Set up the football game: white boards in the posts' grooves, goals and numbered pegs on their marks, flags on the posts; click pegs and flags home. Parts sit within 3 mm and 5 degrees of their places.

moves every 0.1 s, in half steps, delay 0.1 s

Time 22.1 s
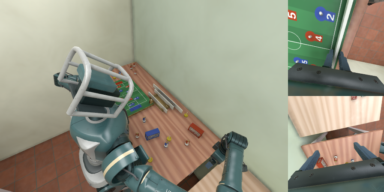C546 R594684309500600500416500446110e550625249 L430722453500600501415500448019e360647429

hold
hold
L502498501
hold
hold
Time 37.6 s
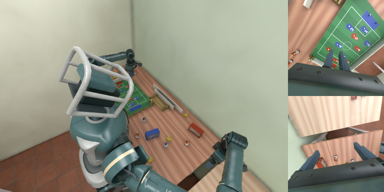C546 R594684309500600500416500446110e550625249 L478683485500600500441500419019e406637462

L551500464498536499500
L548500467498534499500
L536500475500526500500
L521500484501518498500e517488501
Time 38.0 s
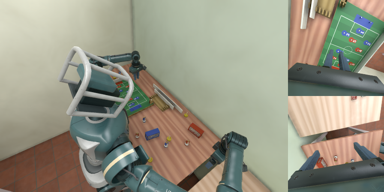C546 R594684309500600500416500446110e550625249 L489683477500600499422499437019e414636463

L509500492e507494501
Le500498500
L500500500
hold
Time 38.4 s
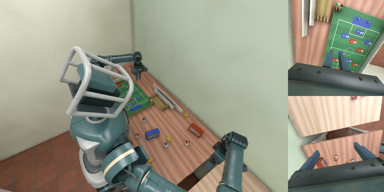C546 R594684309500600500416500446110e550625249 L492683475500600500417500444019e416635464

hold
B500502500
B500505500
B500509500
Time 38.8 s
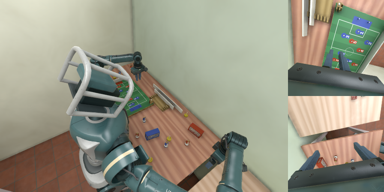C546 R594684309499600500416500446110e550625249 L492683475500600500417500444019e416635464

B501512500
B501516500
B501520501
B501523501
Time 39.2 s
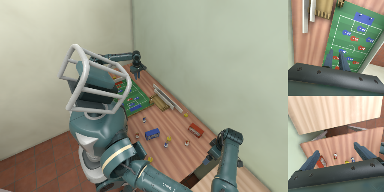C546 R591684314499600500416500446110e547625253 L489683480500600500417500444019e414635468

B502525501
B502528500
B502531500
B501533500
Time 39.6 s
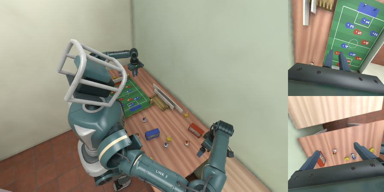C546 R586684325500600500416500446110e541625265 L483683491500600500417500444019e407635480

B502535501
B502537501
B502539501
B502540501
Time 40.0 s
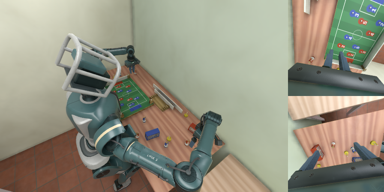C546 R579684337500600500416500445110e536625275 L476683503500600500418500443019e402635490

L500500500 B502541501
B502541501
B502540500
B503540500
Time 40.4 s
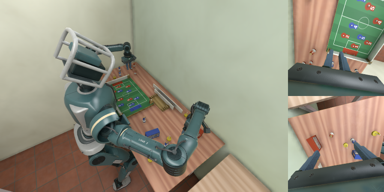C546 R571684353500600500416500445110e528625290 L467683518500600500418500443019e393635504

R500500500 B503540501
B502539501
B502538501
B502536501
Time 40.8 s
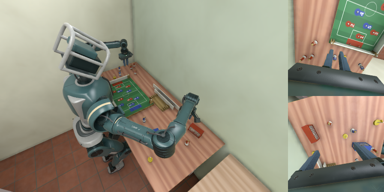C546 R563684367500600500416500445110e520625305 L459684533500600500418500443019e385635519

B502534501
B502532500
B502530500
B501527501
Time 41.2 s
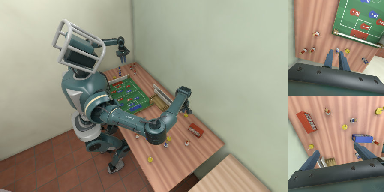C546 R556684380500600500416500445110e513625318 L452684545500600500418500443019e378635532

B501524501
B501521500
B501517500
B501514500
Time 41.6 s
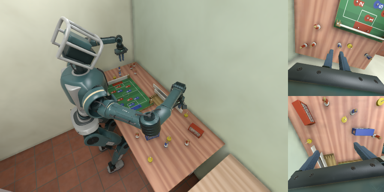C546 R551684389500600500417500445110e507625329 L447684554500600500418500443019e372635542

B501510500
B500507500
hold
hold
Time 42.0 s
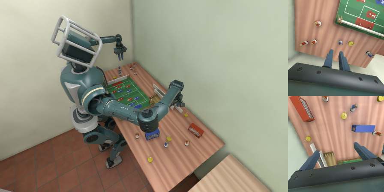C546 R550684392500600500417500445110e506625331 L445684557500600500418500443019e370635545

hold
hold
hold
R502500517500500500460
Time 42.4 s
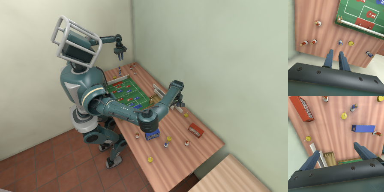C546 R550684392500600500417500445110e506625331 L445683557500600500418500443019e370635545

R503500537500500500460
R506500568500500500460
R509500593500500500460
R510500610500500500460
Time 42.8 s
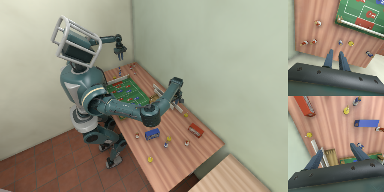C546 R551684402500600500417500445084e509623337 L445683557500600500418500443019e370635545

R509500614501502498460
R509500617501502498460
R509500617501500498460e516492612
R511506618501500498468
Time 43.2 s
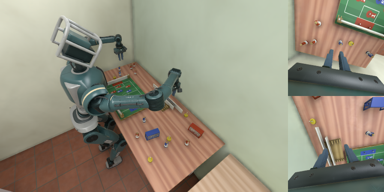C546 R553684426500600500416500446048e515621358 L445683557500600500418500443019e370635545

R510512613
R510528607
R511544600
R509566583500500497500
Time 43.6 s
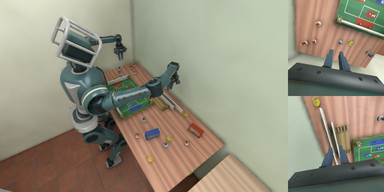C546 R555688449500600500416500446021e516623382 L445683557500600500418500443019e370635545

R507584566
R505596544
R504594524
R504574508
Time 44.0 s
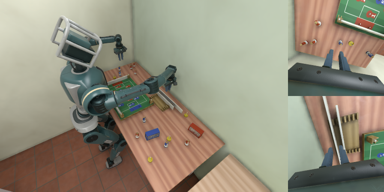C546 R556705461501600500416501446021e513635400 L445683557500600500418500443019e370635545

R503550503
R502524501
hold
R501500498
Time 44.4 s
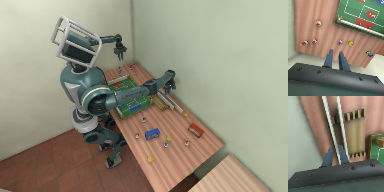C546 R556714462501600500416501446021e512642403 L445683557500600500418500443019e370635545

hold
hold
hold
R499514502502502501500
R499528504
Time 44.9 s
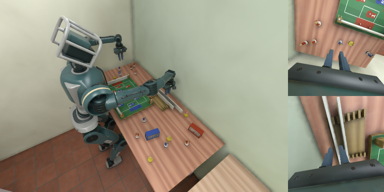C546 R556714462501600500416501446021e512642403 L445683557500600500418500443019e370635545

R499544504
R500548503
R500544500
R500534500
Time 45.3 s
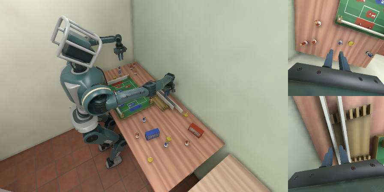C546 R556723462501600501416501446021e511647405 L445683557500600500418500443019e370635545

R500520500
hold
hold
R500500500500500500479
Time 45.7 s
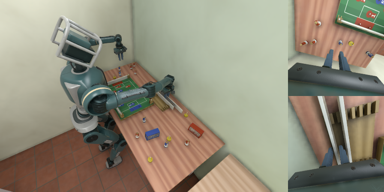C546 R556727462501600501416501446021e510650406 L445683557500600500418500443019e370635545

R500500500
hold
hold
hold
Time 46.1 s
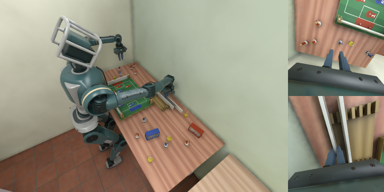C546 R556727462501600501416501446007e510650406 L445683557500600500418500443019e370635545

hold
R500486500
R497466500
R492434504
R481412507
R456412518e508428484
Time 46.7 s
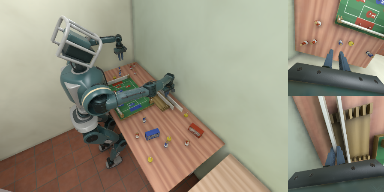C546 R555720463501600501416501446007e512645404 L445683557500600500418500443019e370635545

R432428529e502434488
R411450538497500500500
R403468539497502500500
R397484542497502500500
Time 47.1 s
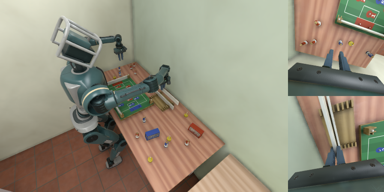C546 R543705468501600500415501447007e512632401 L445684557500600500418500443019e370635545

R396494544
R395498545497500500500
R395500545
R398500545497500500500
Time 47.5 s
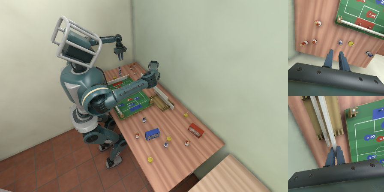C546 R521702477502600498415501447007e509628406 L445683557500600500418500443019e370635545

R399502543
R403506542499500502500
R412512536
R444520524
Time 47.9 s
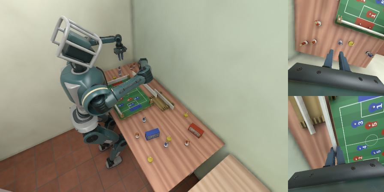C546 R500703487502600497415500448007e503627416 L445683557500600500418500443019e370635545

R473526511500500500500
R493518502
R500508500
hold
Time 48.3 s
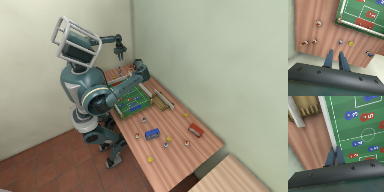C546 R492707490501600497415499448007e500629421 L445683557500600500418500443019e370635545

hold
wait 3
R497508500
R497516500500502500500
R497522500
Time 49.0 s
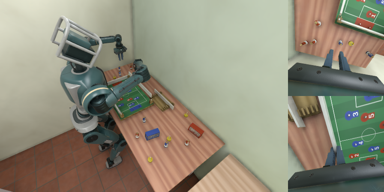C546 R492708490502600497415500448007e500630421 L445683557500600500418500443019e370635545

R499520502
R496516505
R496510507
R498508506
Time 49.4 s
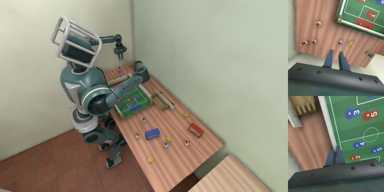C546 R491712490501600497414499448007e500632422 L445683557500600500418500443019e370635545

R497510503504500501500
R497514503506500502500
R499514502e503502497
R497508503502502501500e499500502
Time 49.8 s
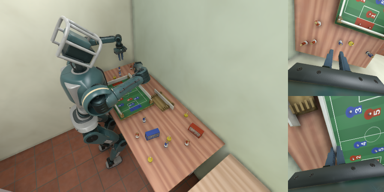C546 R491714491500600499415500448007e500633421 L445683557500600500418500443019e370635545

Re497498503
hold
R497500503
hold
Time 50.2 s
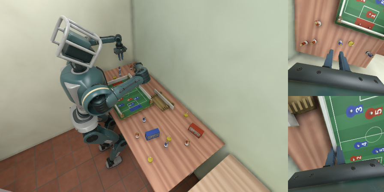C546 R491715491500600500414500448007e500633421 L445683557500600500418500443019e370635545

R499508502
R499516502
R497526500
R500528500500500500500
R500526500
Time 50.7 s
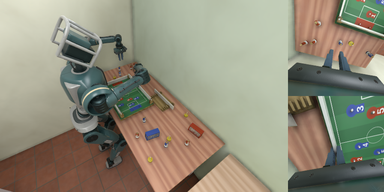C546 R491718491500600500414500448007e500635422 L445683557500600500418500443019e370635545

R501522498
R501512498
R500504500
R500502500
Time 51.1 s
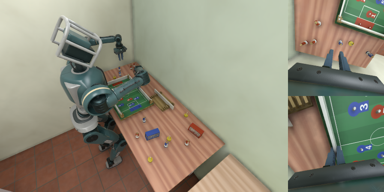C546 R491722490500600500414500448007e500637422 L445683557500600500418500443019e370635545

hold
R500502500500500500512
hold
hold
hold
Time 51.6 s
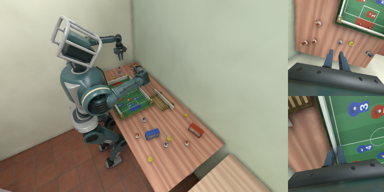C546 R491723490500600500415500448017e500638422 L445683557500600500418500443019e370635545

hold
hold
R501484498
R505464497
R517434488
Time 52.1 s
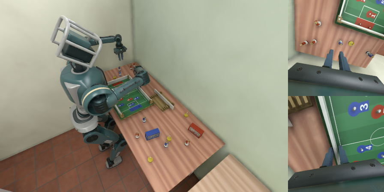C546 R491722490500600500414500448019e500637422 L445683557500600500418500443019e370635545

R534422478500500500506
R563436464
R588464451
R601486441499498502500
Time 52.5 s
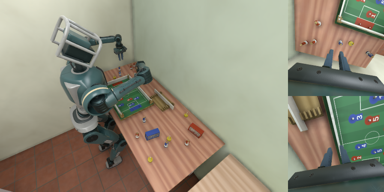C546 R499708486500600500414500448025e504629415 L445683557500600500418500443019e370635545

R602496440
R602502440e526502446
R603502442
R603504442
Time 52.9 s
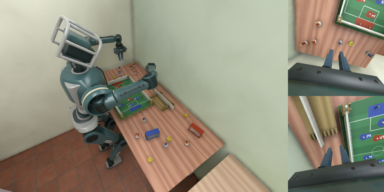C546 R520707474499600500415499447025e511629403 L445683557500600500418500443019e370635545

R600508443498498499500
R596518444
R585526451
R557534466500500500500
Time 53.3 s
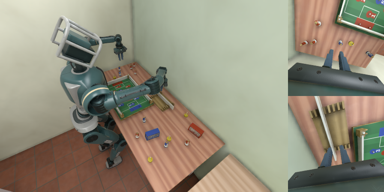C546 R540708462500600499415499447025e515632395 L445683557500600500418500443019e370635545

R528534485
R507522498
hold
hold
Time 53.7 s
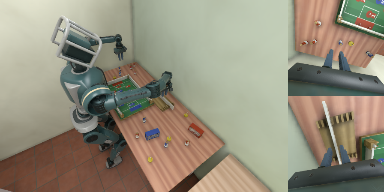C546 R548715457499600499416499446025e516637393 L445683557500600500418500443019e370635545

hold
hold
R502512501
R502526504
R502542504
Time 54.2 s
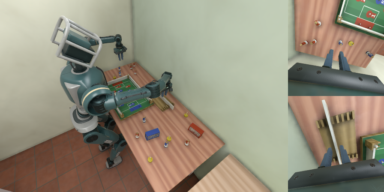C546 R548716457500600499415499447025e516638394 L445683557500600500418500443019e370635545

R500548503
R500544500
R500534500
R501518498
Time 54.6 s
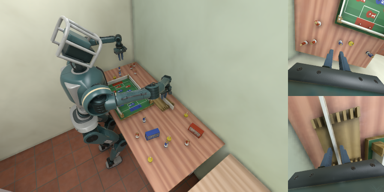C546 R548725458500600499415499447025e515643396 L445683557500600500418500443019e370635545

R500506500
hold
R500500500500500500475
hold
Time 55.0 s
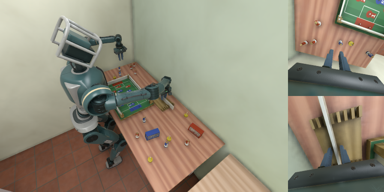C546 R549727457500600499415499447024e515645396 L445683557500600500418500443019e370635545

hold
hold
hold
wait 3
R500484500
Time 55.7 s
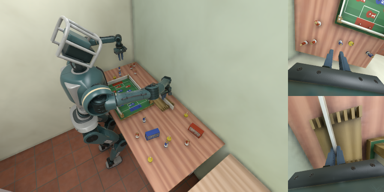C546 R549727457500600499415499447007e515645396 L445683557500600500418500443019e370635545

R498464499
R496432499500502500500
R489414494500508500500e505440475
R475408487500520500500e505430465
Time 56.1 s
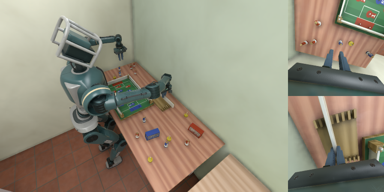C546 R548717457500600499415500448007e515640395 L445683557500600500418500443019e370635545

R458424475497532500500
R451450472497538500500
R451472472497538500500
R449490473499538502500
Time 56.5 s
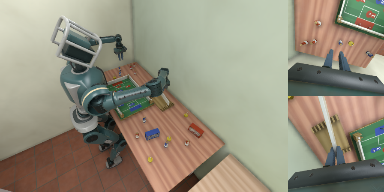C546 R539703453500600499405500468007e516627386 L445683557500600500418500443019e370635545

R449496473499540502500
R448500472497540500500
R448500472497540500500
R449500473497538500500
